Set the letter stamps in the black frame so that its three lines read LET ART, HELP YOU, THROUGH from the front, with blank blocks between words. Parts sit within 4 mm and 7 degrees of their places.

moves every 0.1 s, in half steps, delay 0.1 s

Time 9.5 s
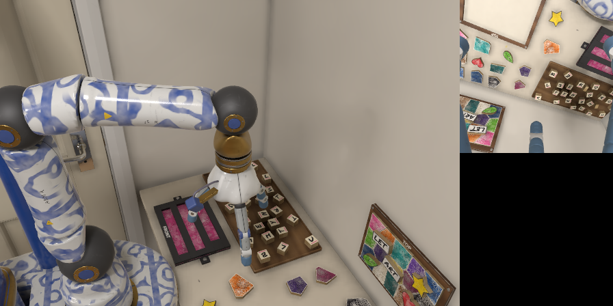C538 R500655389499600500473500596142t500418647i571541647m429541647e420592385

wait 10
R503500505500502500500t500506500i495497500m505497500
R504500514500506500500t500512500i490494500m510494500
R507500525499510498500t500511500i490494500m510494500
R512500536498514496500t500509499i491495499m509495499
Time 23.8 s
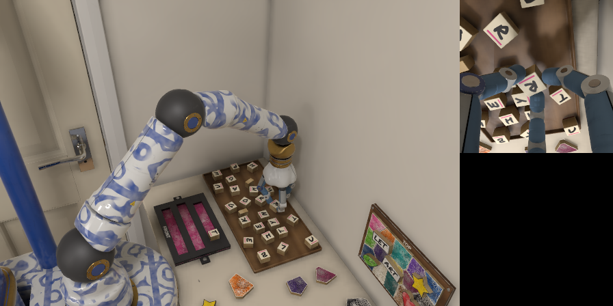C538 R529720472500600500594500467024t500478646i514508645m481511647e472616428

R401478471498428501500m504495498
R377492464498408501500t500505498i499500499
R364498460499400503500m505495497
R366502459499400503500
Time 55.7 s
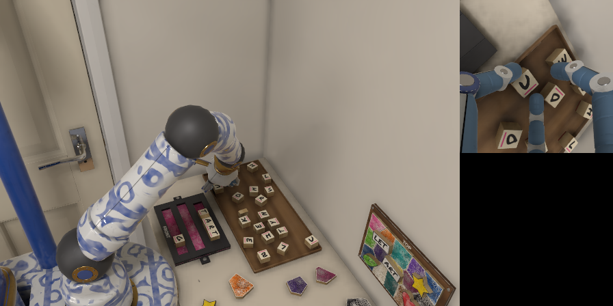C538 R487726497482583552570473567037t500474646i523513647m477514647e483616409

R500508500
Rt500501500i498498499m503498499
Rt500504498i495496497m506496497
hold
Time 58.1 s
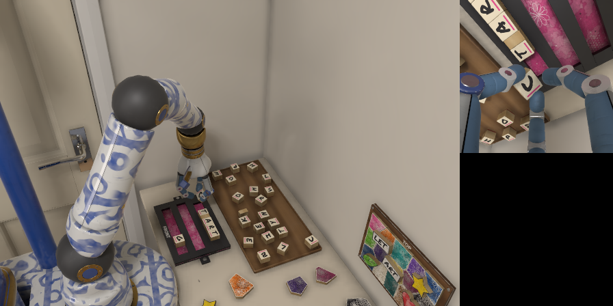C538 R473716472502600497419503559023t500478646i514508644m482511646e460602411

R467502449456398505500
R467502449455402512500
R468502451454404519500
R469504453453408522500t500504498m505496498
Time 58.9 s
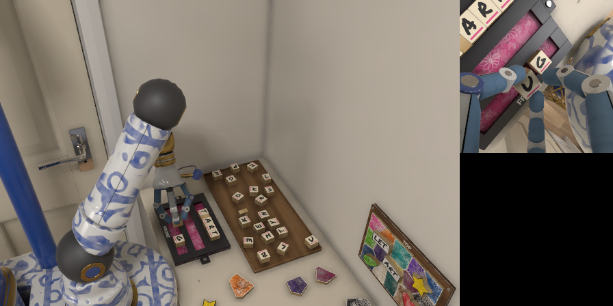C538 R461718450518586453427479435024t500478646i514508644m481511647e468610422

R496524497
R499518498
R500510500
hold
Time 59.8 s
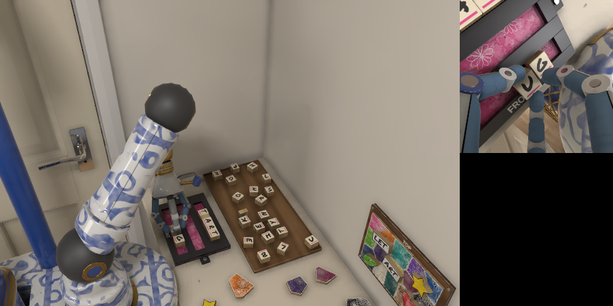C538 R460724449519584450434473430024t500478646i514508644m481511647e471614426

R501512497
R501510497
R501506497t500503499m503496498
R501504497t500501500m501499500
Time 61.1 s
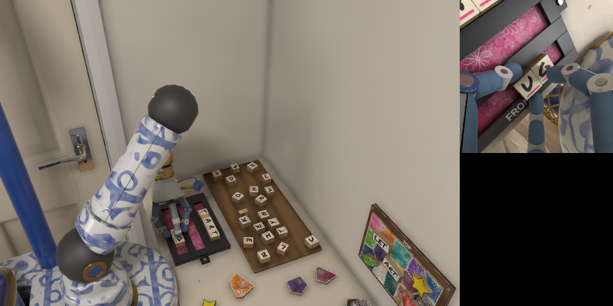C538 R461726448520584449435473429034t500474646i519511645m477514647e472616428

R504482498502502499500i502501501
R508478498504506498500t500499500
R528480498513520494500
R551484496523536487500
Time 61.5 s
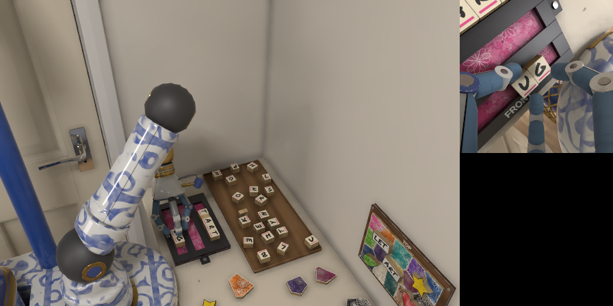C538 R461723448519585450433474430037t500474646i523513647m476514647e470613425

R574488494532554483500
R591494493539568480500
R601496490541578483500
R601498490541580488500
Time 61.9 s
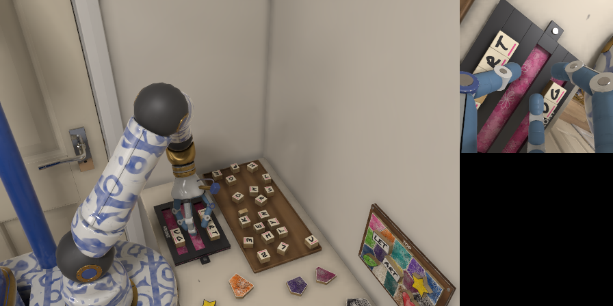C538 R476721447513592464410496457038t500473646i523513647m476514647e468606412

R602502492540582490500e513496443
R600506493537582494500
R591508491530574499500
R576510493525562502500
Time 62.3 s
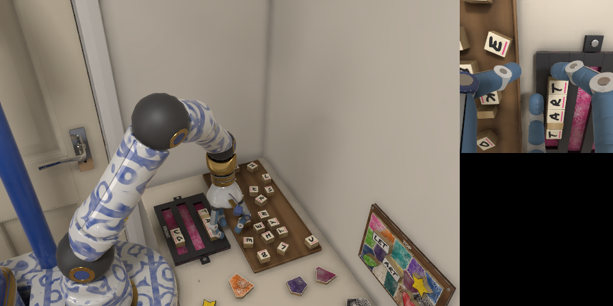C538 R497722446504599487402506518038t500473646i523513647m476514647e471605400

R550510494517542503500
R527508496510522502500
R511502499504508500500
R503500501
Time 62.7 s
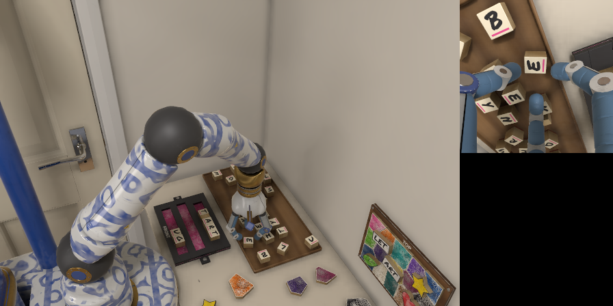C538 R509724446499600499414499550038t500473646i523513647m476514647e476608395

hold
hold
R497506499
R496512500
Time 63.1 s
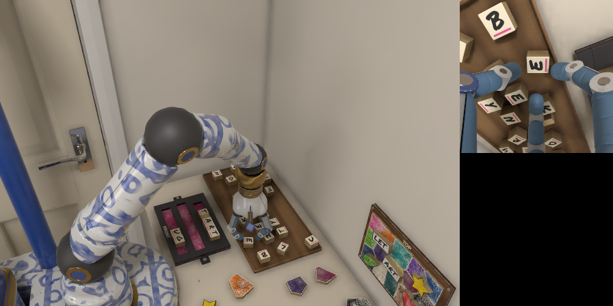C538 R509724446499600500414499551038t500473646i523513647m476514647e476608395

R496516500497500499500
R497518499t500502501i497498500m503498500
R500514500500500500500t500504501i495497500m505497500
R500508500t500505500m505497500
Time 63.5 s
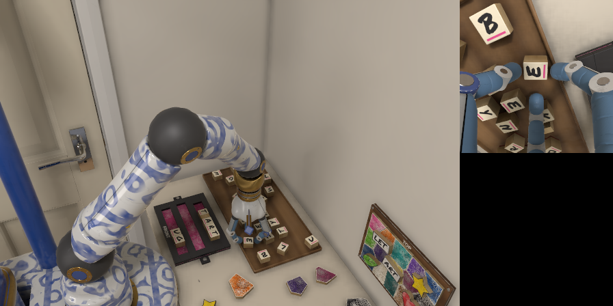C538 R509728446500600499414500551036t500474647i522513647m477513647e477609396

R500504500t500503499i497498499m503498499
Rt500505498i494496497m506496497
hold
Rm505497498
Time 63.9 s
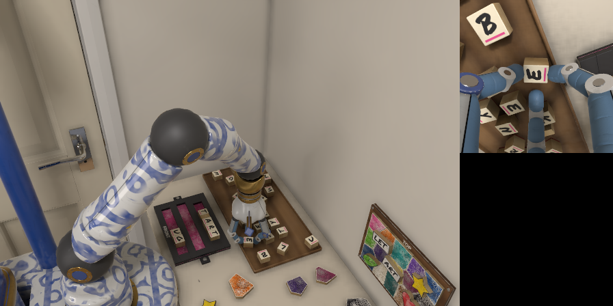C538 R509729446500600499414500551026t500477646i518511646m483509645e478610396

Rt500505498
Rm501500500
R500498500i497495499
R500488500
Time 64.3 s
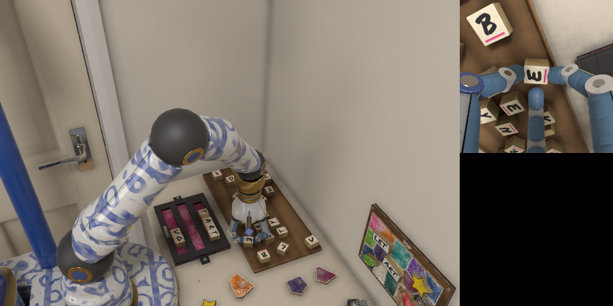C538 R509729446499600499414500551023t500478646i517512646m486508644e478610396

R500474500
R496460502
R490454507500496500500t500504499i496494497
R473454523500488500500
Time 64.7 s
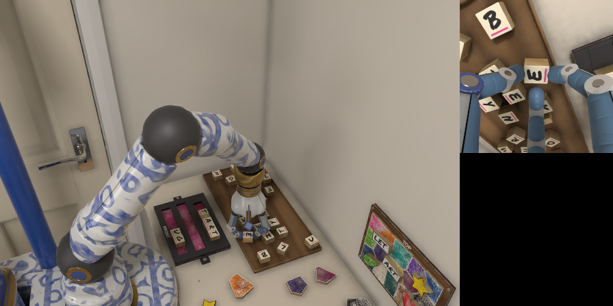C538 R508722446500600499414500551023t500478646i518512647m486508644e475607395

R454462543500482500500
R429478566500474500500
R411492579500466500500
R404500587503462501500
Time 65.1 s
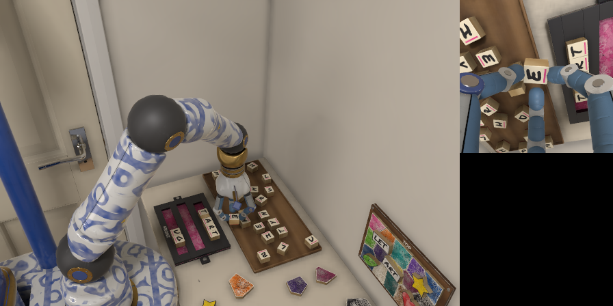C538 R496716457500600499407501536023t500477646i517511646m486508644e469604398

R405502586503462501500
R417510574503468501500i498494499
R434520557502476499500
R461530534500484500500
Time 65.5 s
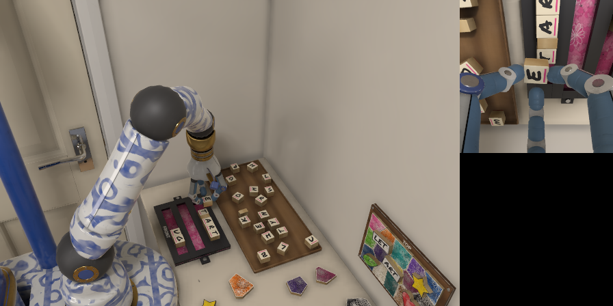C538 R478718473501600500401501511023t500478646i518511646m486508644e468605408

R482534517501492502500
R495530504
R500522500i495494497
R500510500
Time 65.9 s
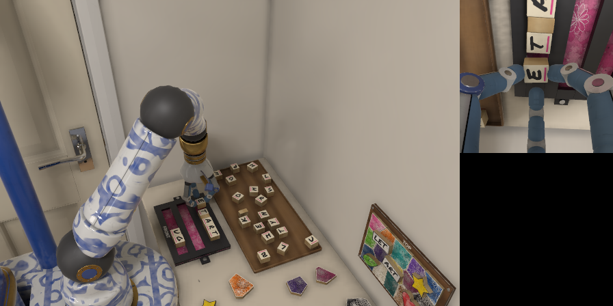C538 R474724477500600501400500506024t500478646i519511647m486508644e471609414

R500504500
hold
hold
R501500497499506498500
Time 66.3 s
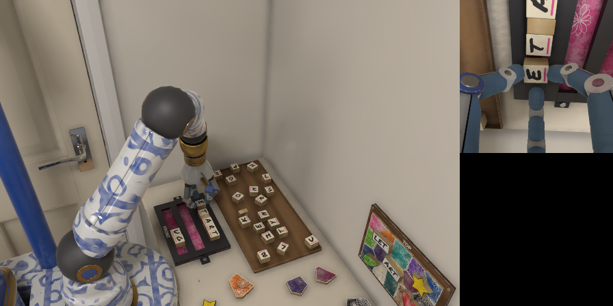C538 R474725477500600501400500506023t500478647i518511646m486508644e472609415

R502502495497510499500
R500508496
R499514498
R501512497
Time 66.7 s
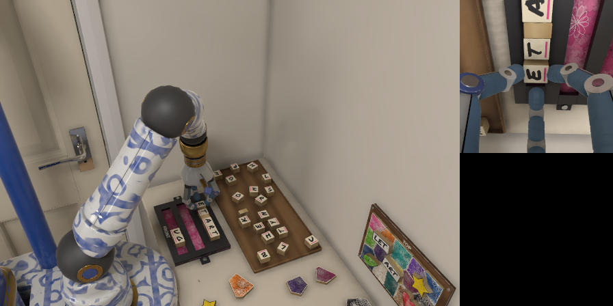C538 R474726476500600500401500510023t500478647i518511646m486508644e471609416

R503506496t500503499i497496498
R503502496t500501500i499499500
R501502497t500499500i501500500
Rt500499500i501500500m499501500
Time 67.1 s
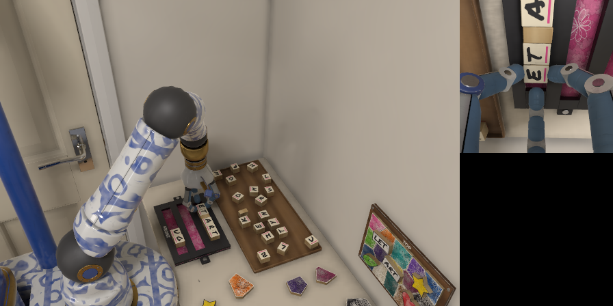C538 R474728476500600500401500510024t500477647i518512647m486508644e472610416

Rt500498500i502500500m498501500
Rt500497500i503501500m497502500
Rt500496500i504501500m496502501
Rt500498500m495503501
Ri502501500m495503501
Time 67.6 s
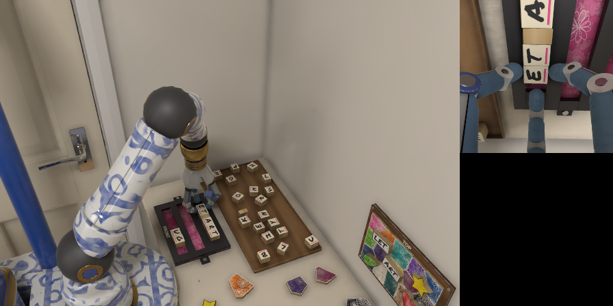C538 R474728475500600500401500510031t500474647i521513647m484509645e472610416

R500494500m495503501
R500486500500502500500
R503478501
R511474506500504500500m498501501
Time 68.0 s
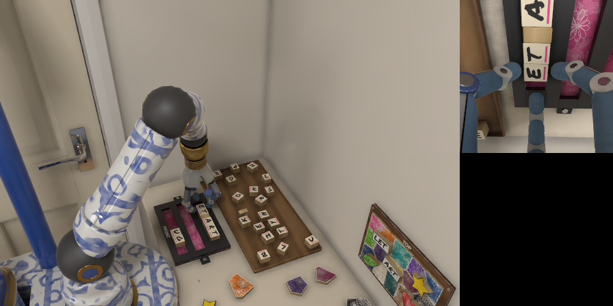C538 R474727476501600500401501511037t500473647i523513647m478513646e471610415

R534474522500512500500
R562480539500522500500
R591490559500534500500
R615498572500542500500
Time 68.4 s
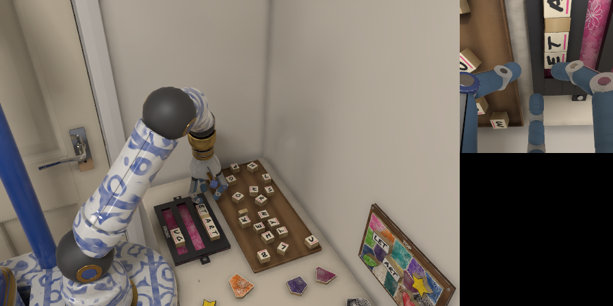C538 R484721482500600499403500523038t500473647i523513647m477513647e475613418

R625504579500544500500
R624508577502544499500
R612512569501542497500
R594514560501536497500
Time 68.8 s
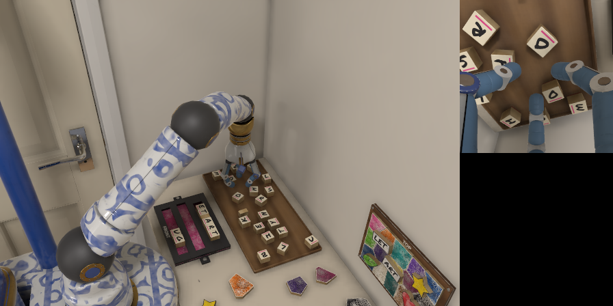C538 R507722497499600499413499549038t500473647i523513647m477513647e483626427

R563512541501524497500
R537508522503512496500
R516502510
hold
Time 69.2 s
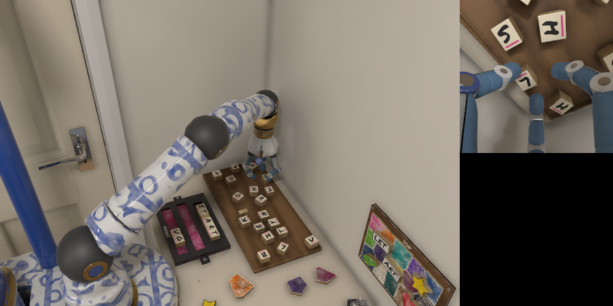C538 R522724506499600500424500565038t500473647i523513647m477513647e486640437

hold
hold
R500506500
R500512500
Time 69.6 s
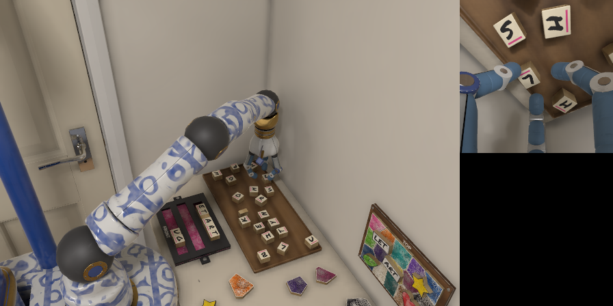C538 R522724507500600500424500565038t500473647i523513647m477513647e486640437

R500516500498502501500
R500516500t500504500i497498500m502499500
R500514500500500500500t500506500i495497500m504497500
R500508500m504497500
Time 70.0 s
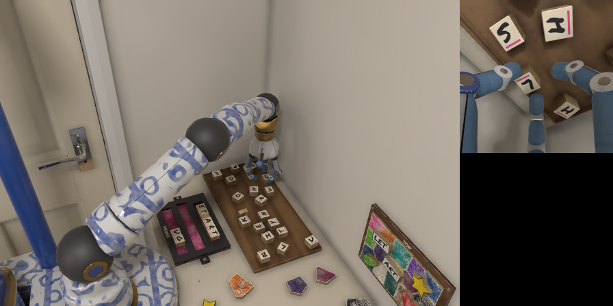C538 R522727507500600499425500566037t500474647i523513647m477513647e487642438

R500504500t500502499i497498499m503499499
Rt500505498i495497498m506497498
hold
Ri496498498m505496498
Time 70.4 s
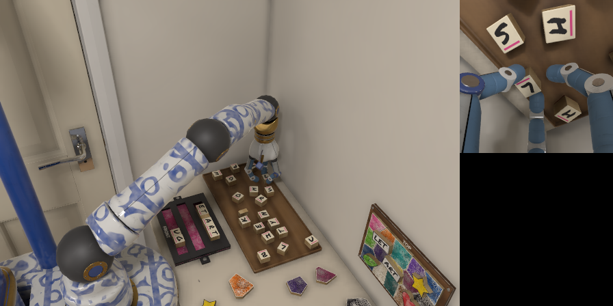C538 R522729507500600499424500565028t500478646i518510646m481512646e487642438

Rt500504499m504495498
hold
R499498498m503494498
R499488498
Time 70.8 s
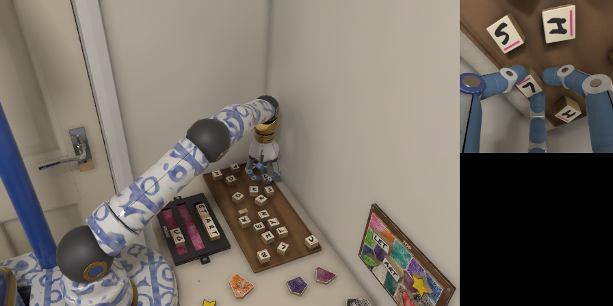C538 R522729507500600500424500565024t500479646i514508644m482513646e487642438

R499478498
R497466499500502500500
R491458495501508502500
R472458487501526502500
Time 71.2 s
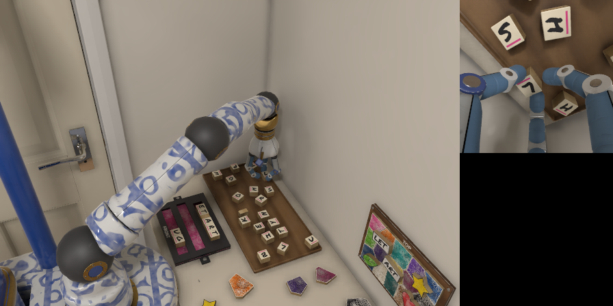C538 R522724506500600500425500566024t500479647i514508644m481512646e486640437

R446466474500546500500
R421478462500568500500
R403490453501584502500
R394498448501594502500
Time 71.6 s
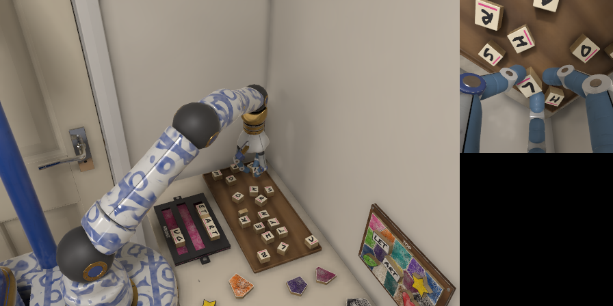C538 R511717501500600500450500587024t500479647i514508644m481512646e480626432

R391500447499596503500
R391500445499596503500
R394500448499592503500
R409508456501580502500
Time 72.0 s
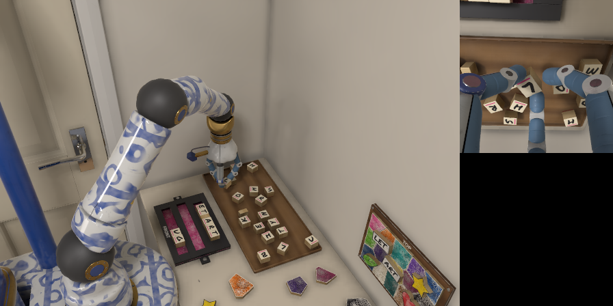C538 R488717490500600501518499598024t500479647i514508644m481512646e465610425

R428518465499564503500
R455524479499540503500
R478528490498518501500
R494524496
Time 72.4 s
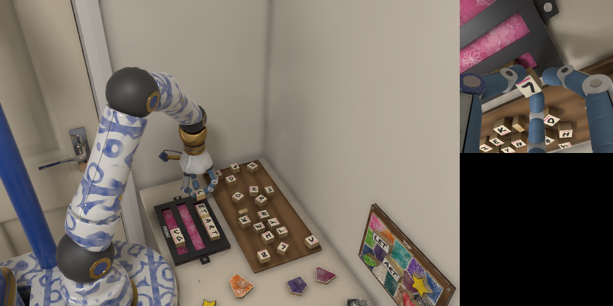C538 R473721482500600501561499579024t500479647i514508644m481512646e454604423

R497518499
R500510500
Rm503494498
hold
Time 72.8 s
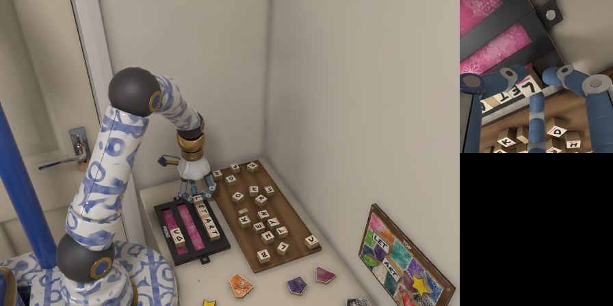C538 R472725481500600500563500578024t500479647i514508644m481512646e455605426

hold
R500500500
R502504499499498503500
R502510499499496503500
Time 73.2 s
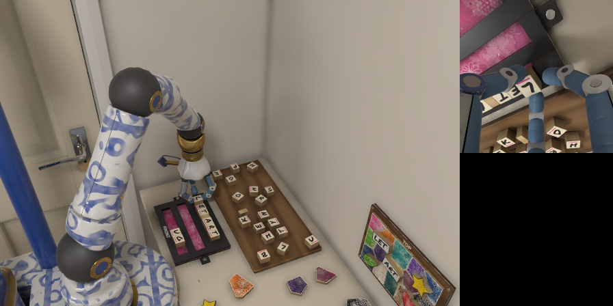C538 R472725481500600500563500578024t500479647i514508644m481511646e455605426

R500512500
R497510499
R499506498t500503499m502496499
R502504499t500501500m501498500
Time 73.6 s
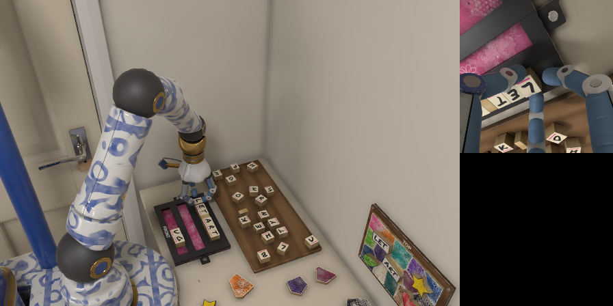C538 R472727481499600499562501579024t500479647i514508644m481511646e457607427

Rt500499500i501500500m499500500
R500502500t500499500i501501500m499501500
Rt500498499i502501500m498501499
Rt500498499i503502500
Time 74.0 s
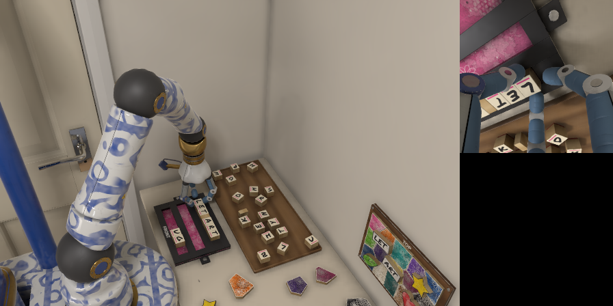C538 R472728481499600499562501579027t500477647i515509644m479513647e457607427

Rt500496500i504502500m497501500
R500498500i504503501m498501500
R500492500i505503501
R500486500i504502502
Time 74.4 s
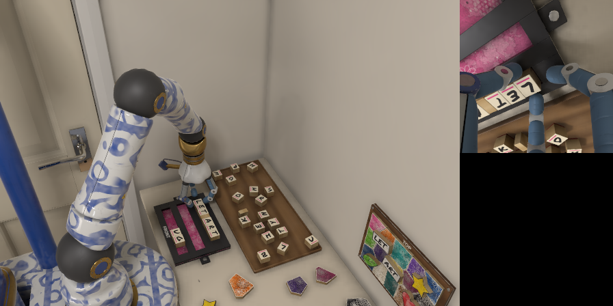C538 R472728481499600499562501579034t500474647i519511645m477513646e457607427

R504478503i504502502
R509474509500494500500e506496489
R527476525500482500500
R551482543500468500500
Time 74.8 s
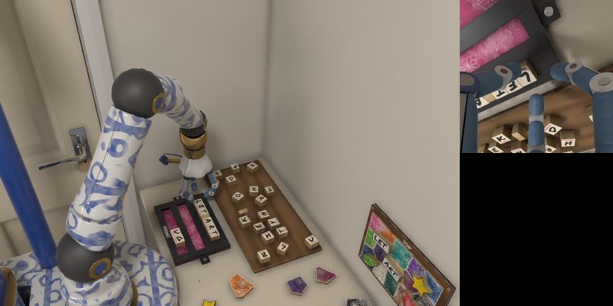C538 R473723483499600500559501581037t500473647i523513647m477514646e457606425

R575492566500452500500
R591502581499440498500
R592510579501442497500
R578514567502450499500
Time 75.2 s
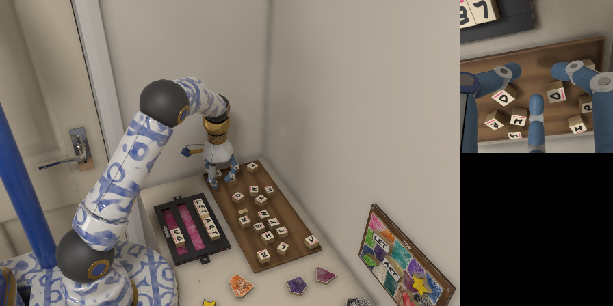C538 R490722498499600499525501597038t500473647i523513647m477514646e467615431

R552512546502466499500
R528508527502480499500
R510502511
R504500503501498497500
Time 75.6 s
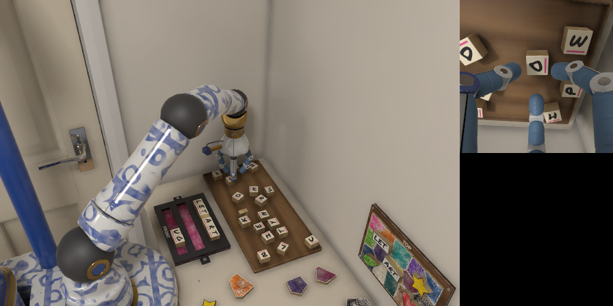C538 R500724506499600499503501600038t500473647i523513647m477514646e475627438

hold
hold
R497506499
R497514499501500502500
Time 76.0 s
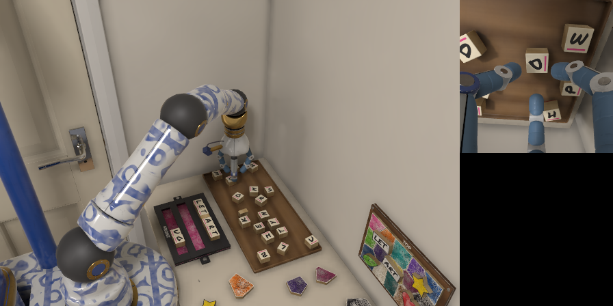C538 R500724507500600500503500600038t500473647i523513647m477514646e475627438

R497518499
R497518499t500503500i498498500m502499500
R498514501t500505500i496497500m503498500
R500510500t500505500i496497500
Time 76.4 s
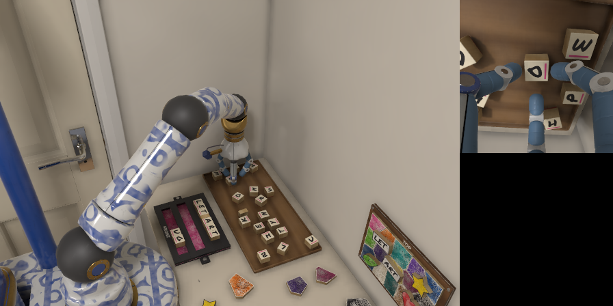C538 R499728506499600500503500600035t500475647i522513647m477513646e476628438

Ri497498500m503498500
Rt500502499i497499499
Rt500504498i494496497m504498498
hold
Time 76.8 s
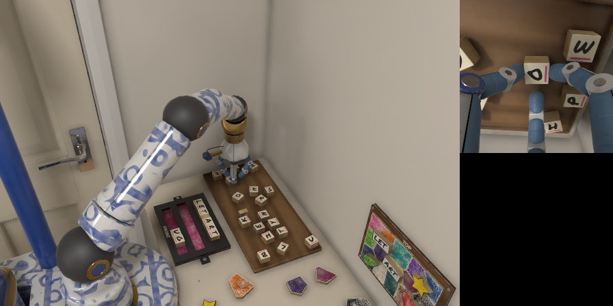C538 R500729506499600500503500600029t500478647i520512647m481511646e476629439

Rt500505498i494495497m504498498
Ri495495498
R500498500i496495498
R500490500
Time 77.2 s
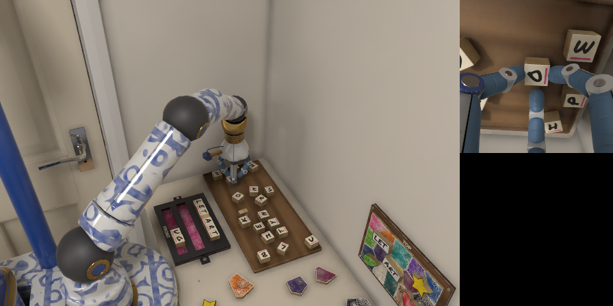C538 R500729506499600500503500600025t500478646i518512646m484509644e476629439

R500478500
R496466497500498500500
R491458491500492500500
R476460472500474500500i497494498
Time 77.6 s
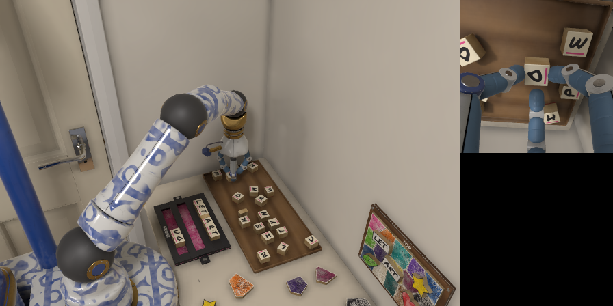C538 R499723506499600500501500600024t500478646i518512646m485509644e475627438

R454468449500454500500
R432480426500432500500
R416490409498416501500
R407498400498408501500
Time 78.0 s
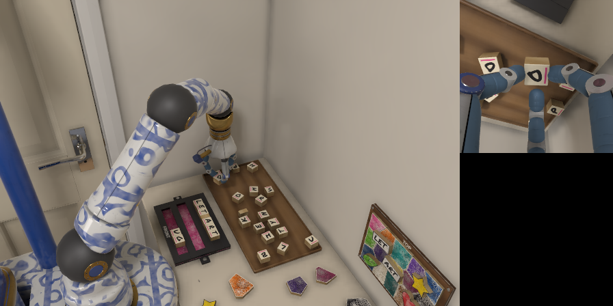C538 R488718494500600500463499593025t500478646i518512646m485509644e471615428

R406500398498406501500
R406500398498406501500
R408502402498408501500
R420510414498420501500e465470448
